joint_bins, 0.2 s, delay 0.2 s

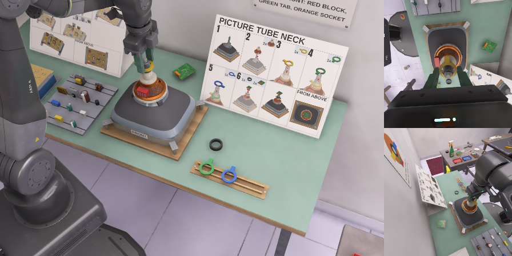R joints -15 25 90 0 66 -95, 504 51 1015, 0 0 -100, 94 34 0, 45. Torso joints 441. Base. Camera -37 -731 1878, 42 46 -78, 71 -71 -4

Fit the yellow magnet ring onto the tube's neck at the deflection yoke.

128 132 132 128 120 128 80 128 128 128 128
